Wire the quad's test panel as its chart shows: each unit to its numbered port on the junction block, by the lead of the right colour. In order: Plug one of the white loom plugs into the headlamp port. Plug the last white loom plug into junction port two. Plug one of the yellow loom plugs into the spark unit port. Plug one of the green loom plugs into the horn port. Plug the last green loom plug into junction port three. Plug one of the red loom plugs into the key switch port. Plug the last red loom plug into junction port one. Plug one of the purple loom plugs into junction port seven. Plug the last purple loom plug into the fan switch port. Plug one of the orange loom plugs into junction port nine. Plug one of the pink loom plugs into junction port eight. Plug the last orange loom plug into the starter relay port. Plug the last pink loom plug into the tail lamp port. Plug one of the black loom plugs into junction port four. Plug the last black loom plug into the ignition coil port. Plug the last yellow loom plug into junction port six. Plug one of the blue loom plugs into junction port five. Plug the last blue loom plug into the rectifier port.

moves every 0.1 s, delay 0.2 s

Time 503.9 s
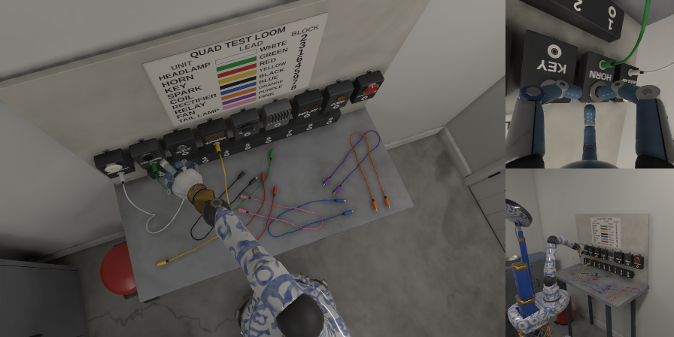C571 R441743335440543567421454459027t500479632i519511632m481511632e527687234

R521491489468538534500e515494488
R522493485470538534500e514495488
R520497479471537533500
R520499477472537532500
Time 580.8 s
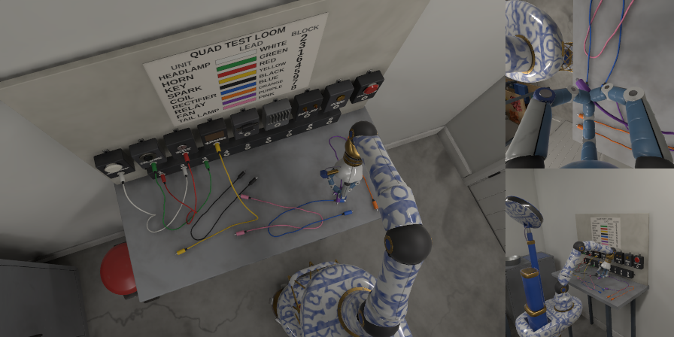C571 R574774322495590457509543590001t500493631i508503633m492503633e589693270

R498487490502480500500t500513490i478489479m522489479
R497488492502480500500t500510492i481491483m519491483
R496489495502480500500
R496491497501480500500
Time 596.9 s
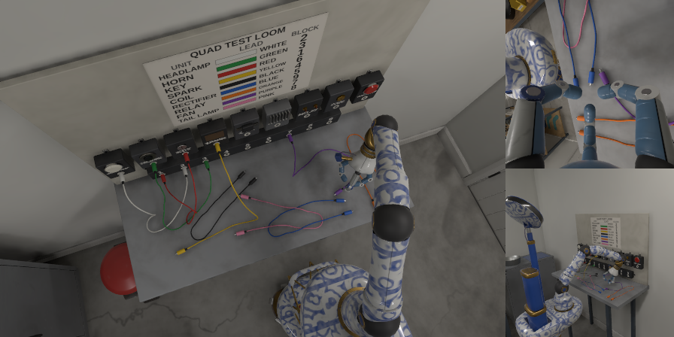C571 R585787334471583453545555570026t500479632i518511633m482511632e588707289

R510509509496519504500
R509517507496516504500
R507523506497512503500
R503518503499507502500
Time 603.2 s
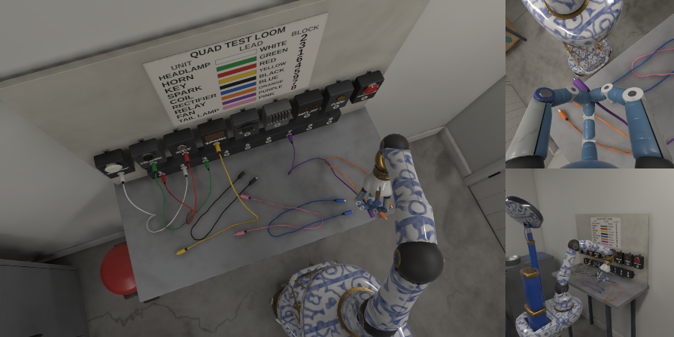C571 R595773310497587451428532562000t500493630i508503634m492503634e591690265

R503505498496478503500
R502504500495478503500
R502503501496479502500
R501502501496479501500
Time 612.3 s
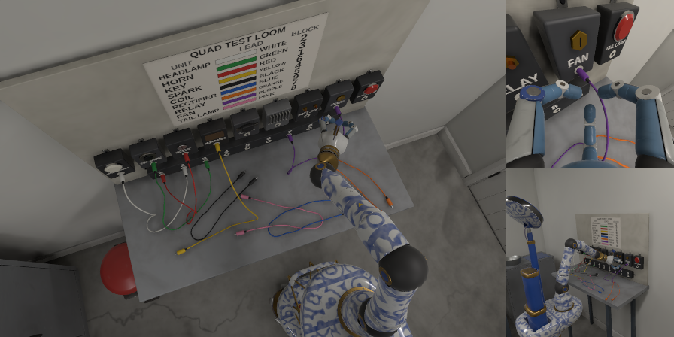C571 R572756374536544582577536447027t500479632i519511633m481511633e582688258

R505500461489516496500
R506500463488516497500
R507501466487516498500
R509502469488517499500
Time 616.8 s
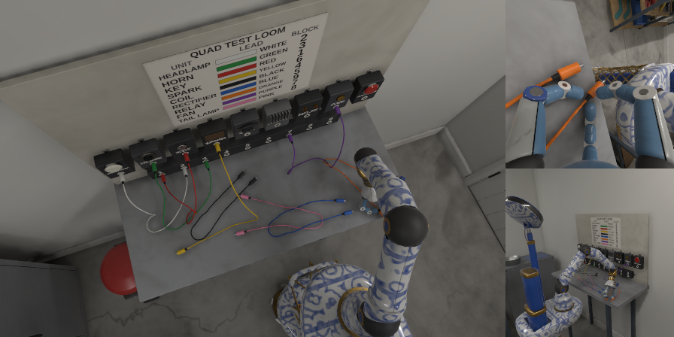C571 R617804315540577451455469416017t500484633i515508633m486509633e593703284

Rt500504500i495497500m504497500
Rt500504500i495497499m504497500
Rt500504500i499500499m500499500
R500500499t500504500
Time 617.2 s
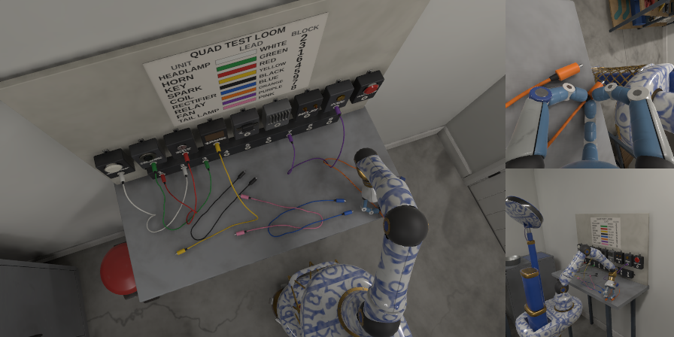C571 R617805314540577450456468416008t500489632i511506633m490507633e593703284

R501494499t500502498i495498497m504497497
R500485499t500502497i494497496m506496496
R500478500t500503497i494496497m507495496
R500476500t500505497i495497497m507495495
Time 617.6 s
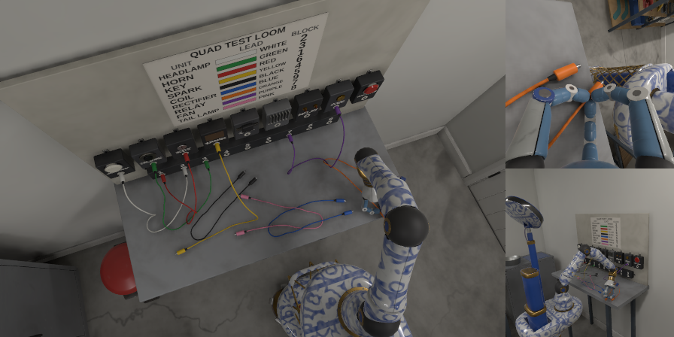C571 R617802314540577450456468416005t500490632i509505631m490506633e593702283

R500483500i496498498m507495495
R500491500t500506496i496498497m508494494
Rt500506496i495497497
Rt500507496m509493493
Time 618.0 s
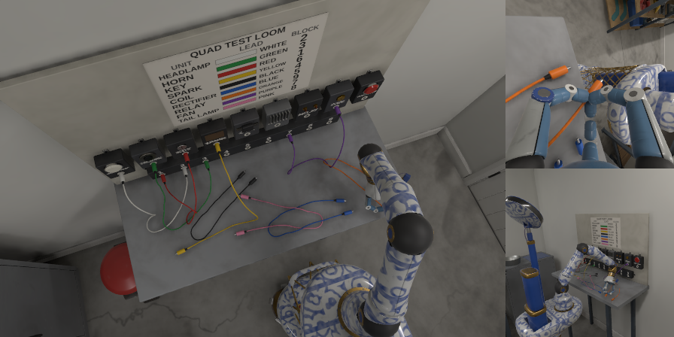C571 R617794314540577450456468416001t500490632i506503630m492506632e593699279

Rt500507495i494497496m510493492
Rt500508494i493496495
R500498500500501500500t500509494i492496494m511492490
R500492501502506502500
R501485502504511503500t500510493i491495493m513491489
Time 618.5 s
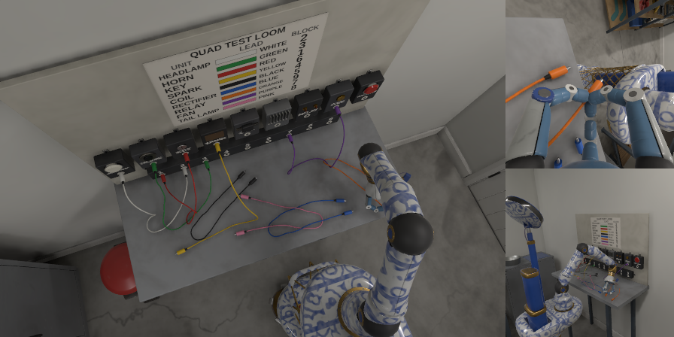C571 R617794314540577449455468416001t500491632i505503630m492506633e593699279

R502480502505515503500
R502478503506517503500t500511492i490494492m514490488
R501479503506517503500
R501479503506518503500t500512491i489493490m515489486
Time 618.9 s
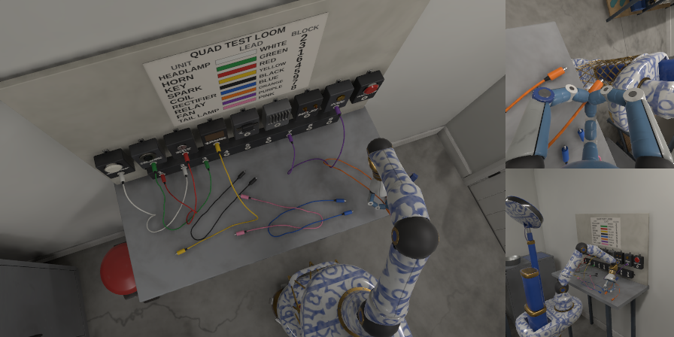C571 R617787315527581448442471424001t500491632i505503630m492506633e596696275

R501480503506518502500
R501481504507518501500t500513491i487492490m517489485
R500482504506518501500t500513490i487492489m517488484
R500483504506518501500
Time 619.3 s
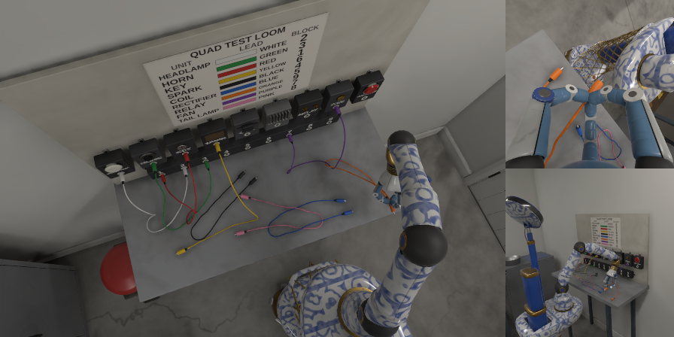C571 R617778317511587452425476439001t500491633i505503630m492506633e598694271

R500485505505518501500t500514490m518488484
R500486506505518500500
R500488507505518499500
R499489507504518499500
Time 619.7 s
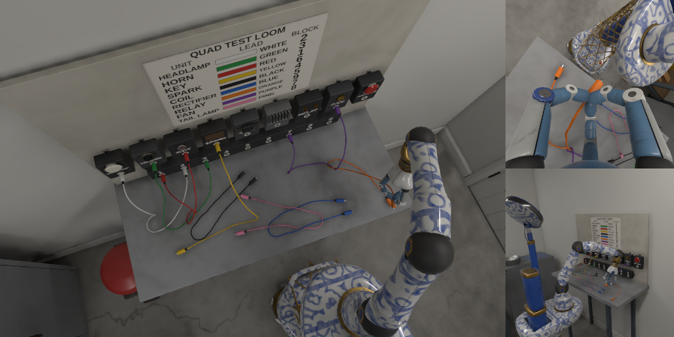C571 R616771319497591459411479460001t500491633i505503630m492506634e600692268

R498491509504518499500t500514489i486492488m518488483
R498492510503519499500
R498493510502519500500
R497495511502519500500
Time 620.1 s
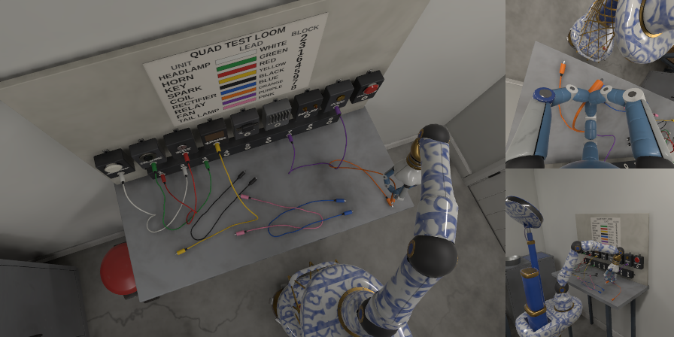C571 R615767323489594467403483485000t500491633i505503630m492506634e600692267

R496496513502518499500
R495496514501518499500
R495497516500519500500
R495498517500519501500t500515488i485491486m519487481
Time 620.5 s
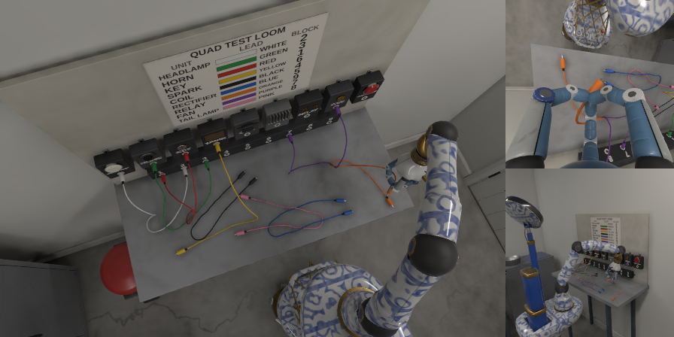C571 R614765328481595473402484513000t500491633i505503630m492506634e601693269

R494499518500519501500t500517487i483490484m521486479
R493499518499519501500t500518485i481489482m523485476
R493500519499518502500t500519484i480488480m524484474
R493500520499518503500
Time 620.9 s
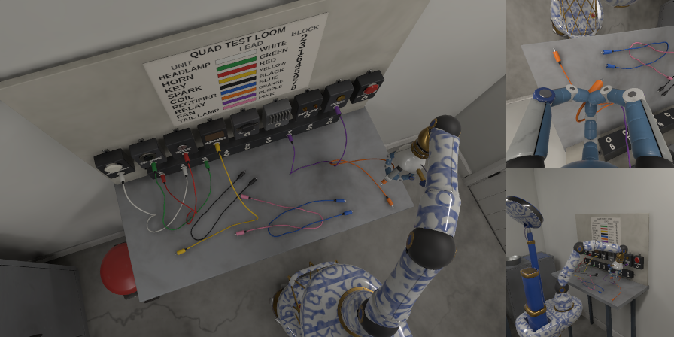C571 R611764336473594479410484541000t500492633i505504630m492507634e601695273

R492500520499519503500
R492500520500519503500
R492500519500518503500
R492500518499518504500
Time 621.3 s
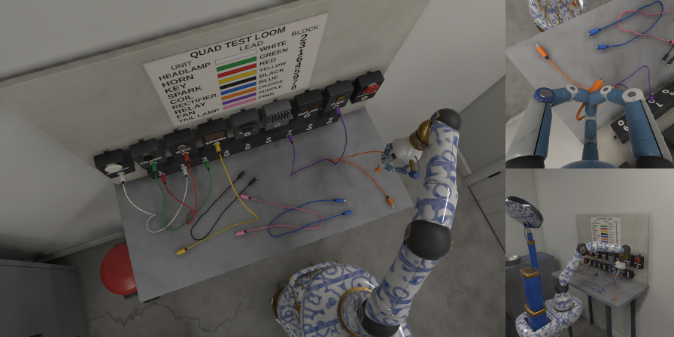C571 R607764345465593486426482565000t500492633i505503631m492507634e602698278

R491501517500519505500
R491501516501519505500e496500501
R491501514500518505500
R491502513500518505500
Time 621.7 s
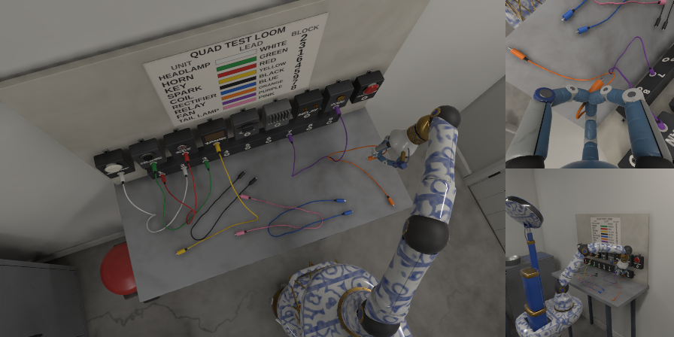C571 R603764353457590496448479583000t500492633i505503631m492507634e602700280

R492503510501518505500
R492503508502518505500
R493503506502518505500
R493505503502518505500
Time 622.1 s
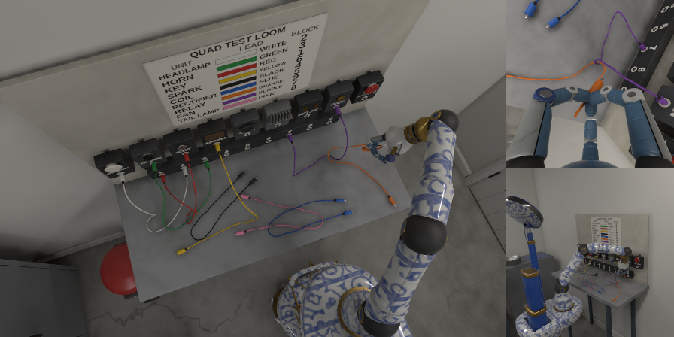C571 R599765359451587509474476594000t500492634i505503631m492506634e600698278

R493506500503518504500
R493507498503518504500
R494508496503518505500
R494509494503518505500
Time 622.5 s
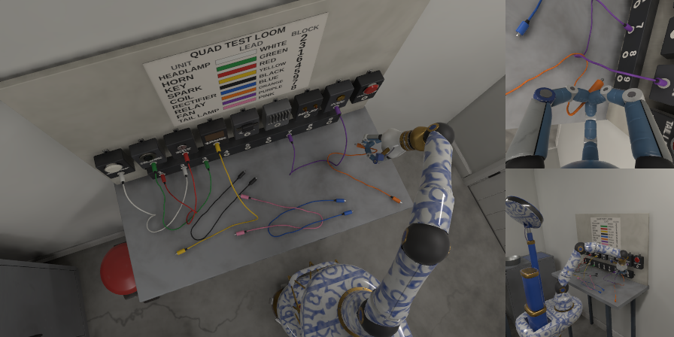C571 R596767361449582526503472596000t500492634i505503631m492506634e598693270

R494511491503518504500
R493512489504518504500
R493513488505518504500
R494515487505518504500
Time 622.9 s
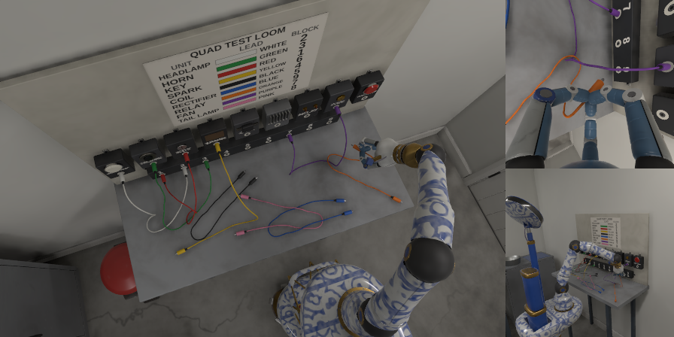C571 R593772358453577543531469590000t500492634i505503631m492506634e597689260

R494516487505517503500
R494517486505517503500
R492518486505518503500
R492518491505517502500
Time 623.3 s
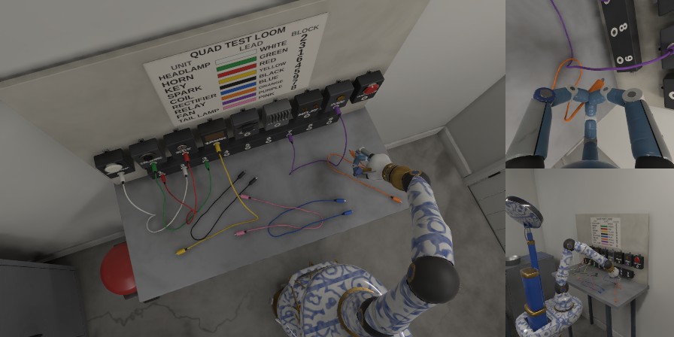C571 R591779353463570560555465575000t500492634i505503631m492506634e595686251

R490516509504513501500
R487513529502508501500
R485509540t500518485i482489482m522485477
R485505542501501500500t500519484i480488480m524484474
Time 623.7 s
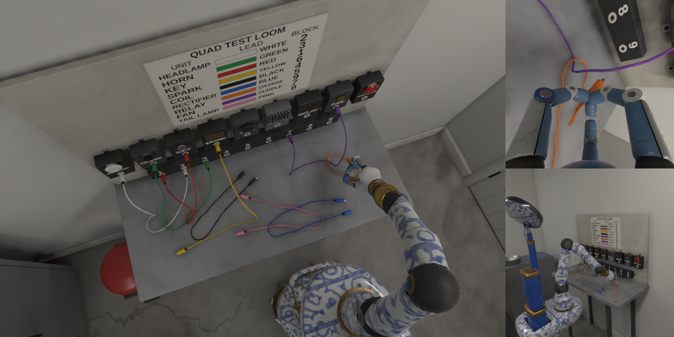C571 R587786354475566571571463559000t500492634i505503631m493506634e593687255

R487503539
R488503536t500519483
R489503533
R491502530
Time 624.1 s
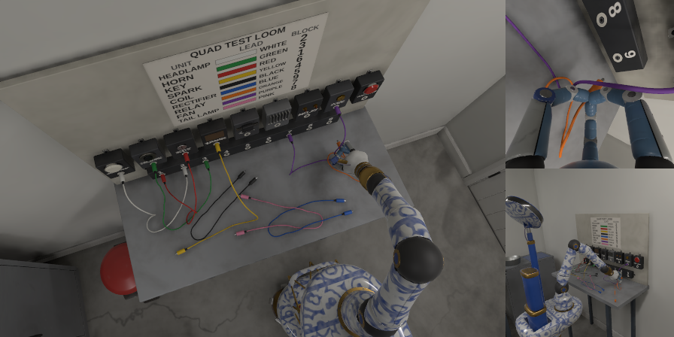C571 R581789370477566572572463558000t500492634i505503631m493506634e591692268

R494500520
R497499510
R499499504t500518485i481489482m523485476
Rt500515488i485491487m519487482
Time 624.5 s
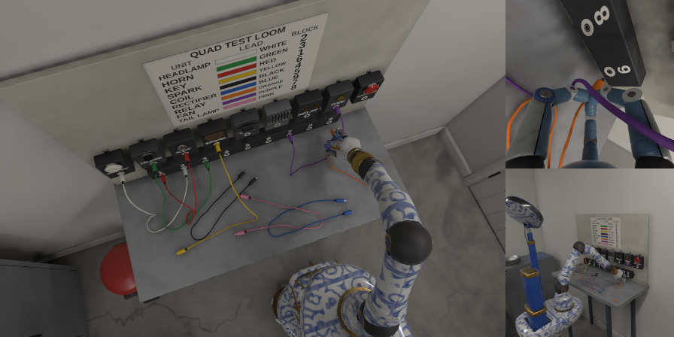C571 R577791381477565572573463558000t500492634i505503631m493506634e590696274

hold
R500499500
hold
R499499504499499499500
